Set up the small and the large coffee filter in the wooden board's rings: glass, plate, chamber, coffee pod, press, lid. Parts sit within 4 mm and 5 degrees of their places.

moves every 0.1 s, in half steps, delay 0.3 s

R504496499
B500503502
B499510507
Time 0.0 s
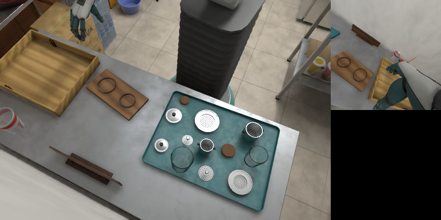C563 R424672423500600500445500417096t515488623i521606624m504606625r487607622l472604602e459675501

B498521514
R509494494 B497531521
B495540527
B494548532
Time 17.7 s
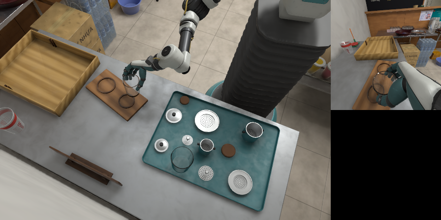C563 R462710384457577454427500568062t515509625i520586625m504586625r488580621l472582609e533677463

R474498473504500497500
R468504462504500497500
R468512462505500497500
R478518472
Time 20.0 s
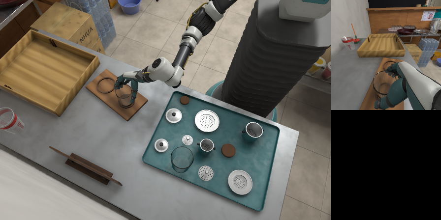C563 R454718375458580457427499568085t515496625i521597626m504596626r488596621l473594607e539683446

hold
R503496504
hold
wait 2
R513472504t500493499i500506500m500507500r500508500l500505497
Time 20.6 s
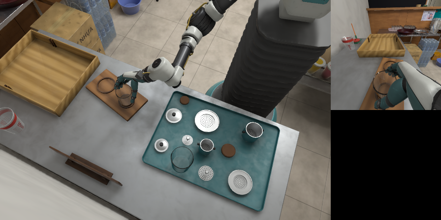C563 R454718376458580457427499568084t515497625i521596626m504596626r488597621l472598606e538683446

R527446505t500492498i500507499m500509499l500506497
R546426495498496500500t500493499i500506499r500507500
R561422480498492502500m500503500l499504498
R573428457496488503500
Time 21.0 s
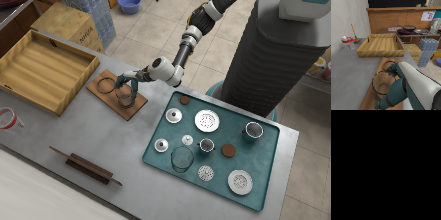C563 R456715376458580457427499568093t515493624i521601626m504601626r488601622l473599605e537682449

R578442439495486503500
R579458427495484503500
R578470421495484503500
R577480417495484503500
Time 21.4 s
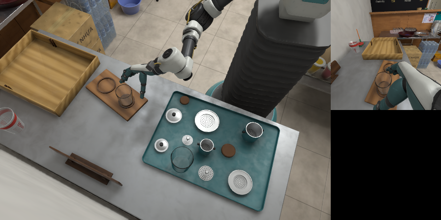C563 R468701370460578453423499564096t515488623i521603625m504606625r488606622l472604603e539683448

R577488415495484503500
R577496415493484504500
R576500413493482504500
R574506414493482504500
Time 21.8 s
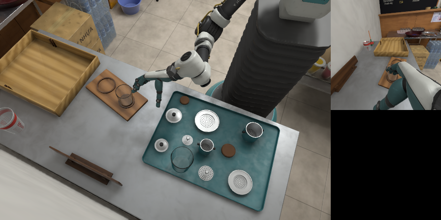C563 R486695352464575445416500554096t515488623i521603625m504605626r488606622l472604603e553690433

R572510414493484504500
R570518414494484501500
R569520417494484501500
R562522424492486502500
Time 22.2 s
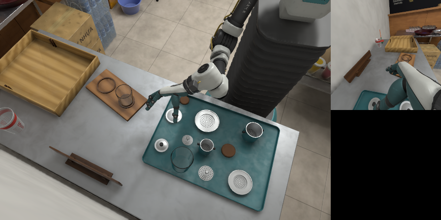C563 R499696336469572438411500545096t515488623i521603625m504605626r488606622l472604603e568693421

R554522434492488502500
R543520449496490501500
R533514463496492501500
R520506480
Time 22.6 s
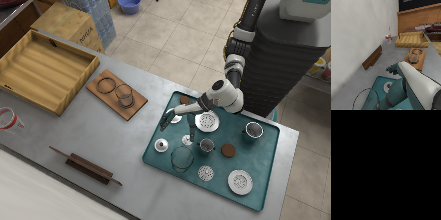C563 R512701319475569433407500536096t515488623i521603625m504605626r488606622l472604603e579692412

hold
hold
hold
hold
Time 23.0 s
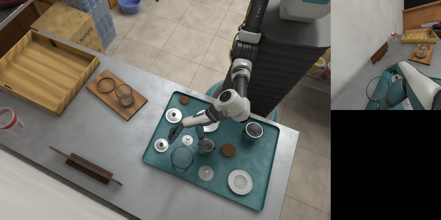C563 R518704312477568430405501531096t515488623i521603625m504605626r488606622l472604603e582691410

R498506492
R494518483
R493530475
R493538475500500502500
R494538481
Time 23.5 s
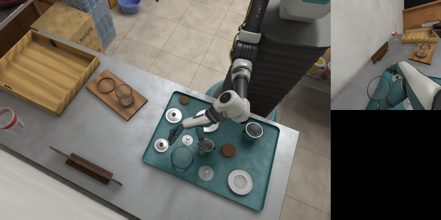C563 R517707309477568430405501531096t515488623i521603625m504605626r488606622l472604603e581690408

R495534487
R498524492
R501518496
hold
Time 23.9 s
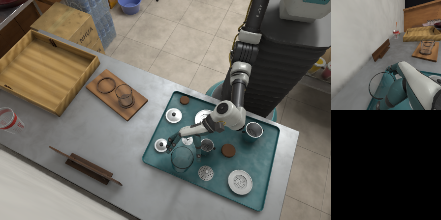C563 R515715305477568430405500531096t515488623i521603625m504605626r488606622l472604603e580688405

R502500502i500502499
hold
hold
hold
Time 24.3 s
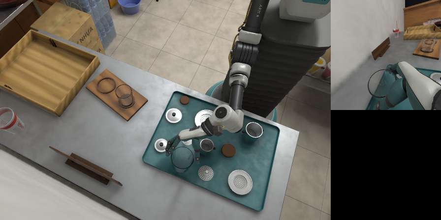C563 R515717305477568430405500531096t515488623i521603625m504605626r488606622l472604603e580687405

Ri500505499
Rt500516501i500503499m500489499r500488500l501491504
Ri500501500m500489500
Rt500509501m500488500r500489500l500493503
Rt500502500i500493501m500499500r500497500
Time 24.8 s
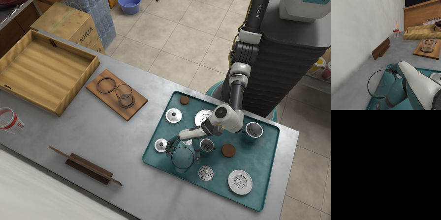C563 R515717305477568430405500531096t515489623i521605625m504605626r488605622l472603603e580687405

Rt501510501i500488502m500499500r500499500l500499501
Rt501522500i500487502m500497500
Rt501529500i500490501m500495500
Ri500491501
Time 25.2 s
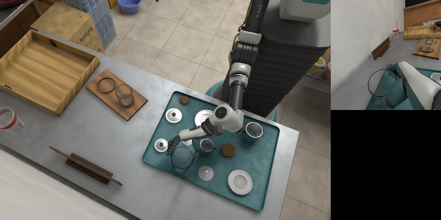C563 R515717305477568430405500531083t515499624i521601626m504594625r488593622l472595607e580687405

R498486502500502500500t501527500i500491501m500498500
R491468508t502525500i500491501
R475444519500506502500
R457428537498510502500
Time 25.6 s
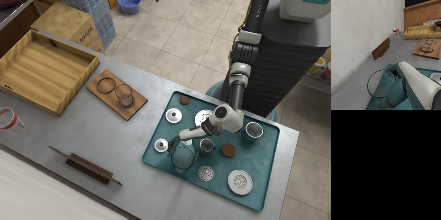C563 R515717305477568430405500531080t514500624i521599626m504592625r488593622l472594607e580687405

R443426552500514500500
R435430562500518500500t505526500i499491501
R431436565500518500500
R430444569500520500500
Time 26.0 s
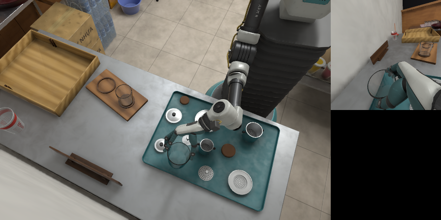C563 R508707310473568431407500536080t513500624i521599626m504592625r488593622l472594607e575688407

R431448573500520500500
R434454579500520500500
R435456581500520500500i499492500
R435460584500520500500
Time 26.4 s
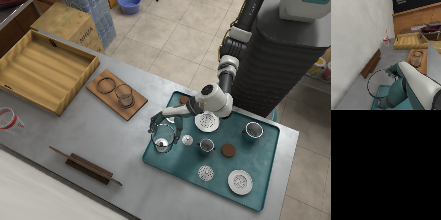C563 R494696323465568436412500548080t514500624i521599626m504592625r488593622l472594607e565687412

R438464586500520502500
R438470588500520502500t501521499i501492501m500492500
R441474590500520500500
R441476593500522500500
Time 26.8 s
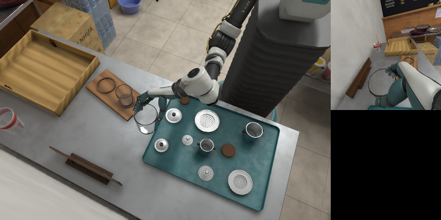C563 R479688340457568441420501560077t516505625i520598625m504596625r488593622l472594607e553686421

R444480595500522500500
R446488597500522500500t500520499i500491502m500490500
R448494598502520500500
R451500600500520500500
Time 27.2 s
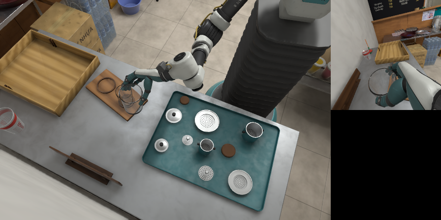C563 R466684358448568448429501571077t516505625i520598625m504596625r488593622l472594607e540682434

R455508599500520500500
R457518600500520500500
R462530595502520500500
R468544592502518500500
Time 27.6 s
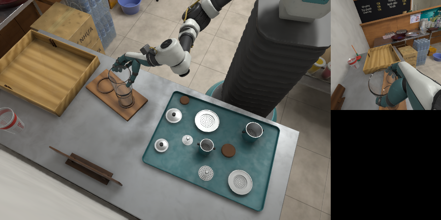C563 R454685381441568456442501581077t515505625i520598625m504596625r488593622l472594607e528672453

R475556578500516500500
R483562558500512500500
R491564538
R498554519
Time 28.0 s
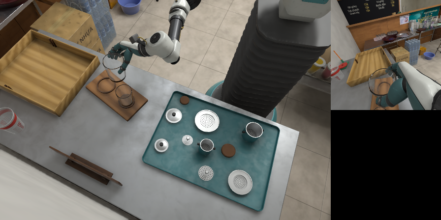C563 R447692398436568464451501587077t515505625i520598625m504596625r488593622l472594607e521659468

R501536506500502500500
hold
R504500499
hold
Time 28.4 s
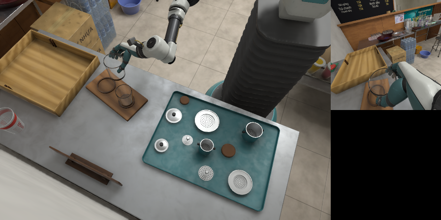C563 R445705405435568466455501589077t515505625i520598625m504596625r488593622l472594607e525666468

hold
R487496495
R470496484
R456498474
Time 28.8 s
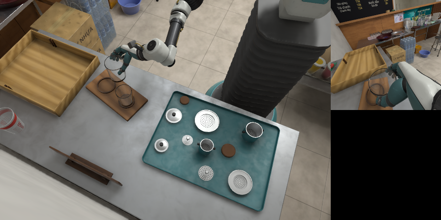C563 R445706405435568467455501589077t515505625i520598625m504596625r488593622l472594607e526667468

R451502471
R453508471500500500500
R460512475t500520499i501492502m500490501
R474514483
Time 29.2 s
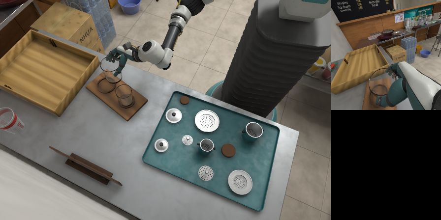C563 R438707401435568467455501589077t515505625i520598625m504596625r488593622l472594607e528672457

R488516492
R498514498
R502510500
R502508502
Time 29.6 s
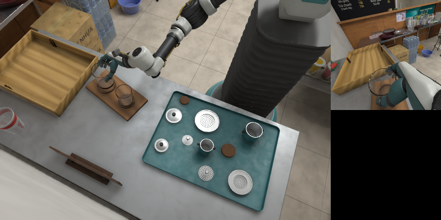C563 R430710397435569467455501589077t513505625i521599626m504596626r488593622l472594607e531675446

R502508502t503520499
hold
R504498501
hold
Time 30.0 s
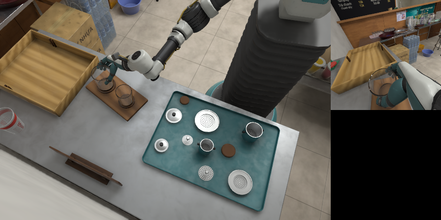C563 R429714397435568467455501589077t513505625i521599626m504596626r488593622l472594607e532676444

hold
hold
Rt500510500i500496501m500495500
Rt499500500i500499500m500500501
Rt500498500i500502500m500502500r500502500l500502499
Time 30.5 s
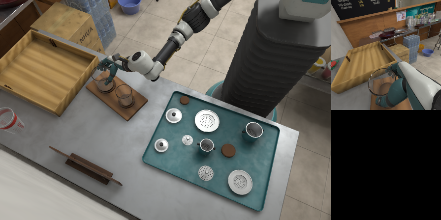C563 R430714397435568467455501589078t515504625i521599626m504596626r488593622l472594607e532676444

Rt500497500i500504499m500504500r500505500l500504498
Rt500490500i500505499m500508500r500509500l500508496
Rt500489499i500504499m500505500r500509500
Rl499506497
Ri500498501m500500499
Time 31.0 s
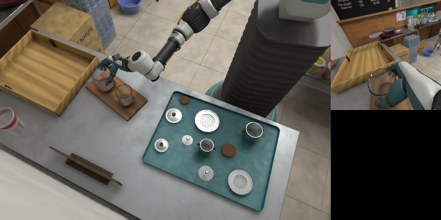C563 R430714397435568467455501589088t515499625i521604625m504601626r488598622l473596606e532676444

hold
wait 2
R515474505500498500500
R530452508500496498500
R552432504500492498500
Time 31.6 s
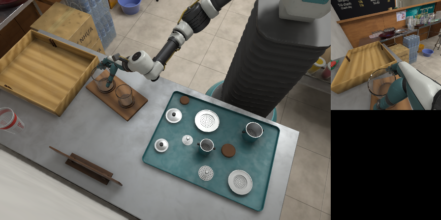C563 R430714397435568467455501589096t515491624i521604625m504603625r488604622l472601604e532676444

R568428494502486498500i500499500
R584432479502480498500
R589444468504474497500
R595458454504468497500
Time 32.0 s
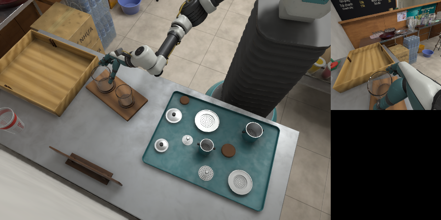C563 R437705397437569464452502588096t515491624i521604625m504603625r488604622l472601604e527671458

R595470446505464495500
R594480438505462495500
R589484435505462495500
R589492433504462497500
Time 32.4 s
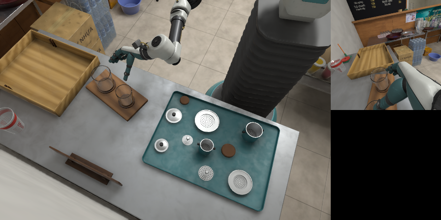C563 R455695390446570454436500577096t515491624i521603625m504603625r488604622l472601604e523662468

R588496431504462497500
R588500429506460499500
R583502428506460499500
R581506427504460499500
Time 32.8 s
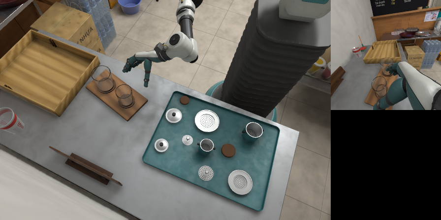C563 R476694375463574444416500555096t515491624i521603625m504603625r488604622l472601604e529672466

R581508427504462499500
R581510427506462499500
R579512427506462501500
R577514427504462501500
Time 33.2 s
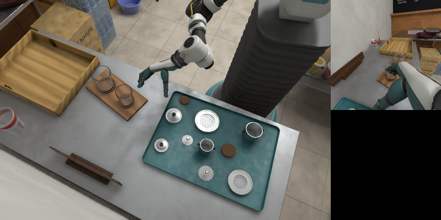C563 R491695362478576439406499533096t515491624i521603625m504603625r488604622l472601604e543687456

R579516427504460501500
R577516427504460501500
R577518425504462501500
R577518425505462503500
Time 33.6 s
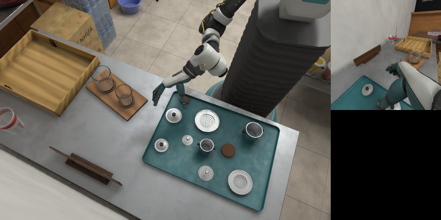C563 R507698347494579439400498507096t515491624i521603625m504603625r488604622l472601604e558695444

R577520425505462503500
R577522425505462503500
R577524425505462503500
R575524426505460503500
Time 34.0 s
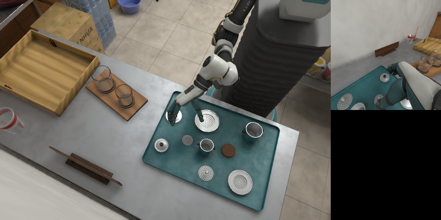C563 R525703330511581443403497477096t515491624i521603625m504603625r488604622l472601604e571698432

R575524426505462503500
R574526424503462504500
R576530423503462504500
R573534426503462505500
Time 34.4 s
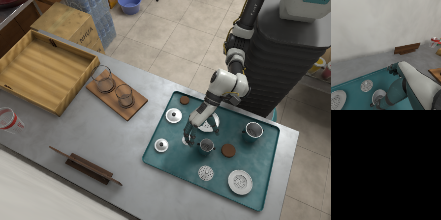C563 R539708316523583450411496454096t515491624i521603625m504603625r488604622l472601604e580696421

R573536428501462506500
R567538436501466504500
R556538444501472504500
R541536461500480502500
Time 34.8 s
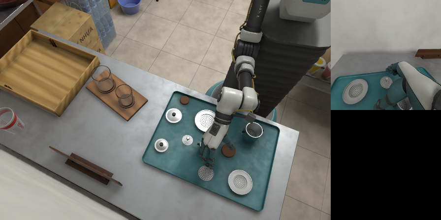C563 R554715301532586460427495432096t515491624i521603625m504603625r488604622l472601604e586691409

R526534476500488502500
R513522491
hold
R502498502500500500500
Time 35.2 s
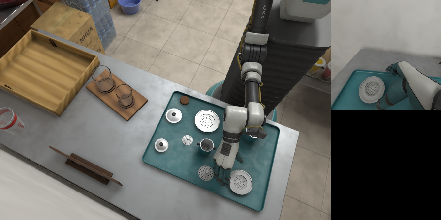C563 R564724291537587467441495419096t515491624i521603625m504603625r488604622l472601604e588686402

hold
hold
hold
Rt500499500i501501500m501501500r500494501l500501500
Rt500498500i502502500m501502500r500468496l501484505
